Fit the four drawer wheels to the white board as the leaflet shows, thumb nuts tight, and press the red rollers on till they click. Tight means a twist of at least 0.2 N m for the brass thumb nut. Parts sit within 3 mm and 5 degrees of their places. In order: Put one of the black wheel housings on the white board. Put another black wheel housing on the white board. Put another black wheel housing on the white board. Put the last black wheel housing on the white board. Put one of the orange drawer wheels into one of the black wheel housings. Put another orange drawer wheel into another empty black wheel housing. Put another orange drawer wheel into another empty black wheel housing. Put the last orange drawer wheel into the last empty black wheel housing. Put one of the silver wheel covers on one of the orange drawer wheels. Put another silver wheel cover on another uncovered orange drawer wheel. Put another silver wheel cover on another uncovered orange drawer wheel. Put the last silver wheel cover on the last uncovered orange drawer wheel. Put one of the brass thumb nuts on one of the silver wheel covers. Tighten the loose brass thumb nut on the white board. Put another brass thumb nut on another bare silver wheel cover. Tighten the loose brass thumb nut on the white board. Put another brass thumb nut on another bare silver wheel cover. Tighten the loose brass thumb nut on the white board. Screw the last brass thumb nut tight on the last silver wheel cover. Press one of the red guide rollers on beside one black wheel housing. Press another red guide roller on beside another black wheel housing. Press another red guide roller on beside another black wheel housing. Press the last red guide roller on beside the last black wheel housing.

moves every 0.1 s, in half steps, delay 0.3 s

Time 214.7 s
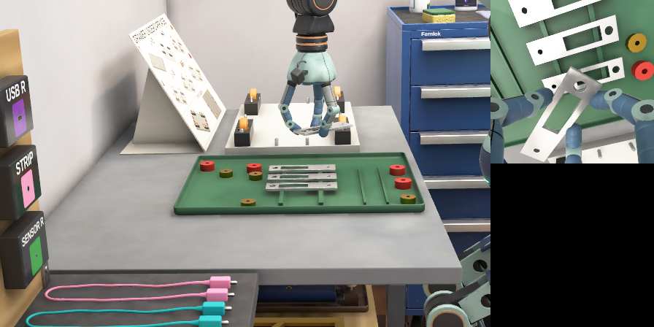C517 R531599635499600499432500573041t500469646i522515645m477515645e592487669

R542500628502444498500i498495499m502495499
R539500623504448500500
R533500601504458500500
R524502574502470500500
R513508543502482500500
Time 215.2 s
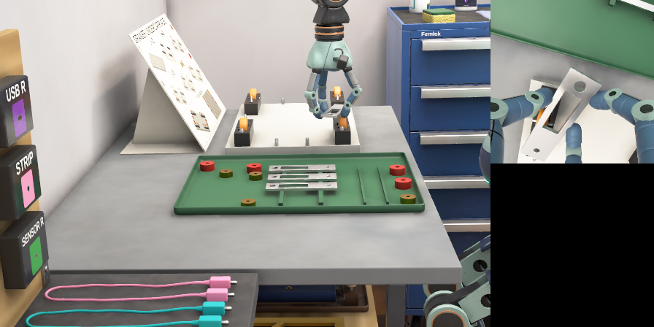C517 R542599669500600499404500527041t500469646i523515645m477515645e604478684

R506514519
R501512506
hold
hold
hold
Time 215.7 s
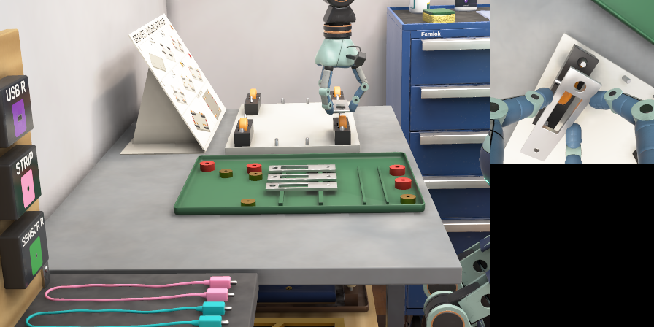C517 R547600683499600500400500507041t500469646i523515645m477515645e608475689

R500500498
R499502494
R499504490502498498500
R501504488
R501502488
R499502490i499494499m502495499
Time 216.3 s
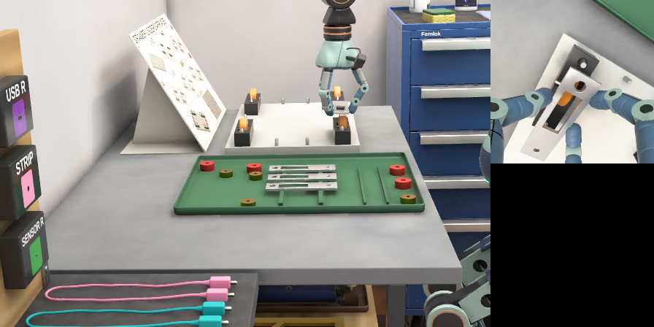C517 R547601683500600500400500508041t500469646i523515645m477515645e608476689

R499506492
R499508494
R500510498
R500512500
R500512500
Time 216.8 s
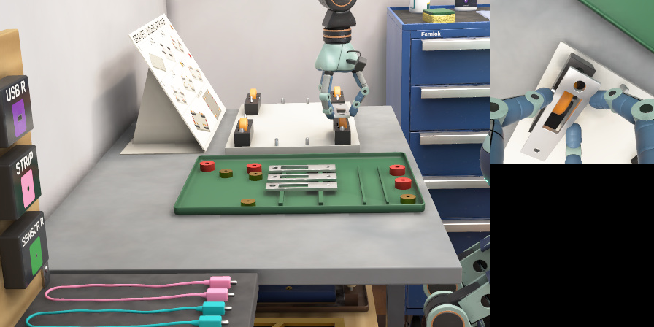C517 R547602680501600501400500507041t500469646i523514645m477515645e606476688

R500510500
R500510500
R500512500
R500512500
R500512500i498496499m501495499
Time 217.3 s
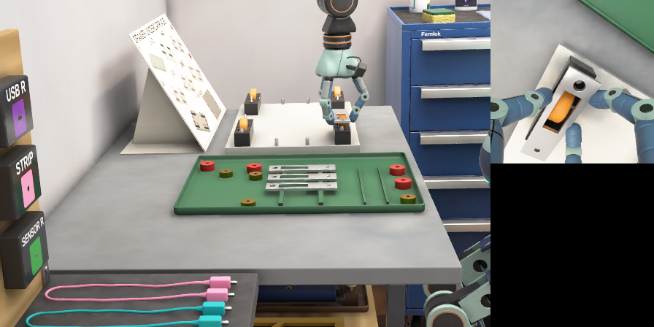C517 R547605680501600501400501507041t500469646i523514645m478515645e604478688

R500512500502500500500
R500510502
hold
R500502500i496496499m503497499
hold
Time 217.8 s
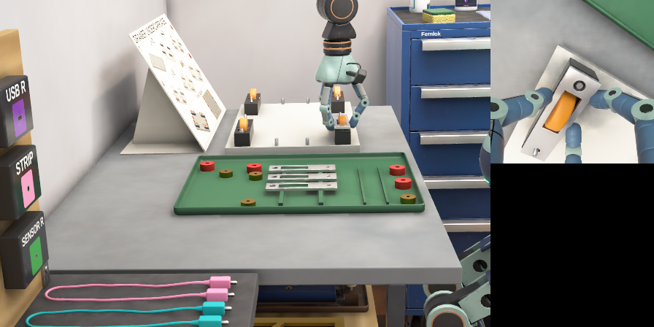C517 R547608680501600501400501507041t500469646i523514645m477515645e602479688

hold
Rt500505499i498497499m502497499
Rt500502500i499499500m501499500
Rt500499500i501500500m499500500
Rt500497500i503501500m497501500
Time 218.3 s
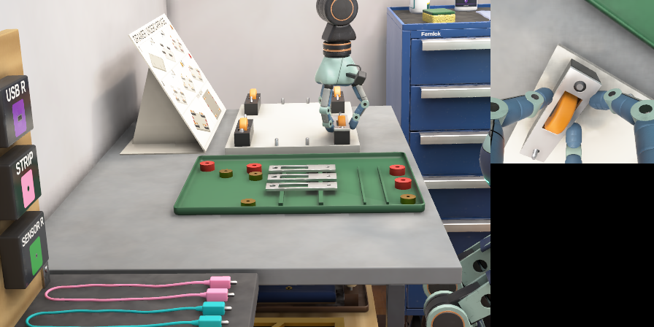C517 R547609680501600502400501507040t500469646i522515645m478515645e601479687

Rt500496500i504502500m496502500
hold
Rt500499500i504502500m496502500
Ri504501501m496501501
R500498500i504501501m496501501
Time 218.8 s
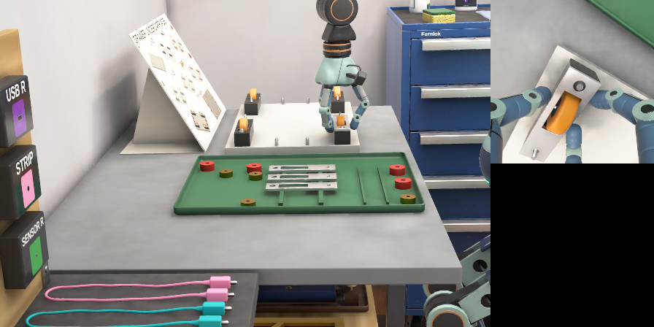C517 R547609680501600502400501507046t500466646i524516645m476516645e601479687

R500486500t500499500i503500501m497500501
R500472498500502500500
R492456485500510500500i502500500
R485450467500522500500t500501500i501500500
R469464439498542500500t500501500
